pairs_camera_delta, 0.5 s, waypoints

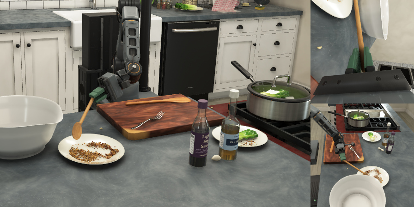R -228 -24 1833, -73 53 -43, -34 -83 -45, 11. Camera 1638, 5 -94 -33

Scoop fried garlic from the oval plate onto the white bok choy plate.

position x=-24 y=+29 z=-6 rotation rx=+1.5 ry=+2.8 rz=+1.0 grip=-11
